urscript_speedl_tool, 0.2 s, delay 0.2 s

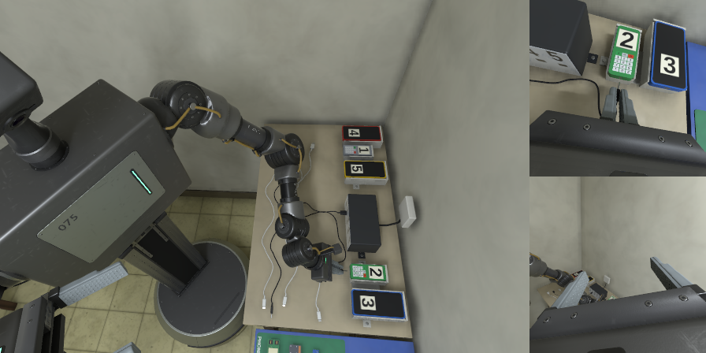R -188 358 51, 86 7 50, 49 -41 -77, 110. L 167 1047 262, 65 76 -5, -8 0 -100, 7. Base. Camera 1104, -6 86 51, 100 7 0

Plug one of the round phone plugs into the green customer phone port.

speedl(in_tool([0.000, 0.000, 0.000, 0.00, 0.00, 0.00]), a=5) # right
rq_move(0) # right
speedl(in_tool([0.025, 0.000, 0.022, 0.00, 0.00, 0.00]), a=5) # left
rq_move(255) # left
set_base([0.000, 0.000, 0.00])
